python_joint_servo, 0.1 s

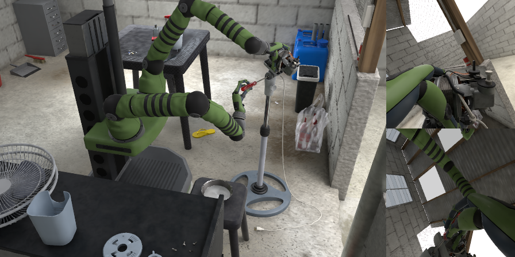R joints 3 70 19 95 -84 -97 -21, 603 144 841, 37 90 23, -46 -4 89, 9, tips 8 34 146, 22 48 141, 6 68 143. L joints -34 35 -21 89 -81 68 113, 744 260 939, 30 38 -88, -45 -75 -48, 83, tips 14 8 143, 23 -95 143, 6 -86 143. Torso joints 248. Camera 788 -1491 1712, -23 79 -56, 96 26 -3
right.servo_j([0.059, 1.215, 0.328, 1.661, -1.470, -1.687, -0.365])
right.gripper.move(0.009)
right.move_thumb(0.008, 0.034, 0.146)
right.move_index(0.022, 0.048, 0.141)
right.move_middle(0.006, 0.068, 0.143)
left.servo_j([-0.593, 0.605, -0.365, 1.550, -1.419, 1.183, 1.966])
left.gripper.move(0.083)
left.move_thumb(0.014, 0.008, 0.143)
left.move_index(0.023, -0.095, 0.143)
left.move_middle(0.006, -0.086, 0.143)
torso.move(0.248)

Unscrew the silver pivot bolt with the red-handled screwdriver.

right.servo_j([-0.043, 1.077, 0.170, 1.547, -1.732, -1.578, -0.493])
right.gripper.move(0.000)
right.move_thumb(0.010, 0.059, 0.143)
right.move_index(0.021, 0.048, 0.140)
right.move_middle(0.005, 0.042, 0.131)
left.servo_j([-0.594, 0.602, -0.360, 1.542, -1.406, 1.190, 1.954])
left.gripper.move(0.068)
left.move_thumb(0.017, -0.025, 0.145)
left.move_index(0.022, -0.081, 0.145)
left.move_middle(0.006, -0.067, 0.137)
